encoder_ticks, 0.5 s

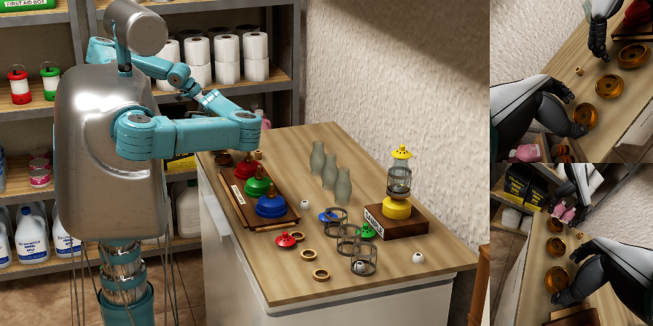R joints 87 -11 -95 88 51 -62 52, 377 220 76, 0 0 -100, 56 83 0, 81, tips 15 -1 124, 21 94 125, 4 95 125. L joints 90 102 -100 130 64 -41 25, 378 395 75, 0 0 -100, -97 23 0, 60, tips 15 -9 124, 22 -84 125, 4 -84 126. Torso joints 296. Base. Camera -38 -1675 957, 22 87 -44, 97 -26 -2
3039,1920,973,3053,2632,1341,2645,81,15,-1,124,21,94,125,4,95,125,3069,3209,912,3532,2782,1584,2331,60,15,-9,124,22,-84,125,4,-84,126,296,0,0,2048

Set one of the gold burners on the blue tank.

3039,1921,974,3056,2630,1339,2647,61,15,9,124,21,85,125,4,86,125,3070,3210,914,3534,2784,1582,2330,60,15,-9,124,22,-84,126,4,-84,126,295,0,0,2048
